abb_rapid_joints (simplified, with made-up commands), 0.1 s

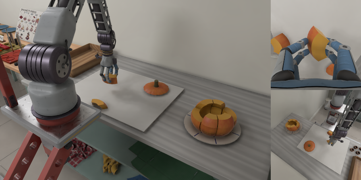R joints -19 48 111 1 21 13, 675 167 100, 0 0 -100, 100 9 0, 36, tips 18 -27 146, 18 25 146, -18 25 146, -18 -27 146. Torso joints 552. Base. Camera -193 -627 751, 69 49 -54, 57 -82 -2
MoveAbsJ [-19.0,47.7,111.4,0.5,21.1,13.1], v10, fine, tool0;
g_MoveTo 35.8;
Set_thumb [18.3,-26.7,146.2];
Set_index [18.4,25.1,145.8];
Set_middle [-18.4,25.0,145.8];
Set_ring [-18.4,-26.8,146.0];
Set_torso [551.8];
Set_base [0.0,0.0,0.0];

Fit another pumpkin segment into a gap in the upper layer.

MoveAbsJ [-13.1,44.8,114.7,0.2,21.2,13.5], v400, fine, tool0;
g_MoveTo 21.3;
Set_thumb [18.3,-12.1,141.6];
Set_index [18.4,7.2,140.8];
Set_middle [-18.4,7.3,140.9];
Set_ring [-18.4,-7.5,139.5];
